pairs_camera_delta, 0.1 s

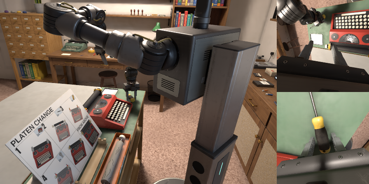R -52 47 1405, -2 90 43, 93 -14 33, 50. L -178 -195 1124, 17 65 74, -39 74 -55, 56. Base. Camera 1472, 2 -90 -44

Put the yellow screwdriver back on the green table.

R: position x=+0 y=+0 z=+0 rotation rx=+0.1 ry=+0.0 rz=+0.0 grip=+10 | L: position x=+0 y=+0 z=+0 rotation rx=+0.0 ry=-0.1 rz=+0.0 | base forward=+0 left=+0 turn_left=+0.0
